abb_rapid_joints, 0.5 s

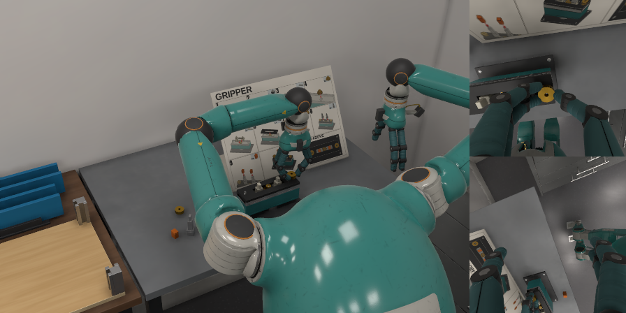R joints 101 109 -38 131 124 -103 -114, 336 -313 188, -1 0 -100, -98 18 1, 126, tips 0 -75 146, 12 74 147, -12 74 147. L joints 129 29 -74 90 -79 93 -6, 445 -87 97, 0 0 -100, -10 -100 0, 16, tips 0 17 145, 12 -16 146, -12 -16 146. Torso joints 344. Base. Camera -696 543 1060, 76 -30 -57, -37 -93 0
T_ROB_R: MoveAbsJ [100.9,109.0,-37.7,130.5,123.9,-103.0,-113.9], vmax, fine, tool0;
T_ROB_R: g_MoveTo 126.1;
T_ROB_R: Set_thumb [0.0,-74.9,145.6];
T_ROB_R: Set_index [11.5,73.7,146.7];
T_ROB_R: Set_middle [-11.5,73.6,146.7];
T_ROB_L: MoveAbsJ [129.4,29.2,-74.2,89.6,-79.1,93.0,-6.3], vmax, fine, tool0;
T_ROB_L: g_MoveTo 16.0;
T_ROB_L: Set_thumb [0.0,16.9,144.6];
T_ROB_L: Set_index [11.5,-16.3,146.3];
T_ROB_L: Set_middle [-11.5,-16.1,145.7];
Set_torso [344.1];
Set_base [0.0,0.0,0.0];

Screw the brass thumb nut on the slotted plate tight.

T_ROB_R: MoveAbsJ [100.7,109.0,-37.8,130.6,123.8,-102.8,-113.9], vmax, fine, tool0;
T_ROB_R: Set_index [11.5,73.6,146.8];
T_ROB_L: MoveAbsJ [126.7,28.4,-70.7,89.7,-81.7,96.0,-73.4], vmax, fine, tool0;
T_ROB_L: g_MoveTo 1.1;
T_ROB_L: Set_thumb [0.0,3.8,139.3];
T_ROB_L: Set_index [11.5,-5.0,142.3];
T_ROB_L: Set_middle [-11.5,-6.1,141.8];
Set_torso [345.2];
Set_base [0.2,0.1,0.0];
